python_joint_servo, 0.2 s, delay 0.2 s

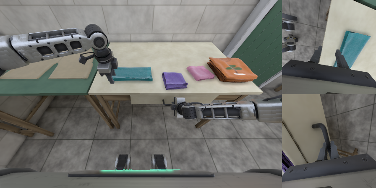R joints 62 49 -113 106 4 -53 12, 454 -221 690, 65 1 -76, -76 -1 -65, 12. L joints 88 38 -91 97 81 -83 -30, 491 151 898, 14 0 -99, 99 1 14, 44. Torso joints 372. Base. Head 0 52. Camera 116 0 1238, 62 0 -79, 0 -100 0
right.servo_j([1.078, 0.862, -1.968, 1.847, 0.071, -0.926, 0.203])
right.gripper.move(0.012)
left.servo_j([1.538, 0.660, -1.593, 1.693, 1.421, -1.457, -0.518])
left.gripper.move(0.044)
torso.move(0.372)
base.move(0.000, 0.000, 0.000)
head.move(0.001, 0.907)

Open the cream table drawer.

right.servo_j([1.059, 0.885, -1.971, 1.895, 0.045, -0.956, 0.218])
right.gripper.move(0.000)
left.servo_j([1.539, 0.662, -1.593, 1.697, 1.420, -1.457, -0.516])
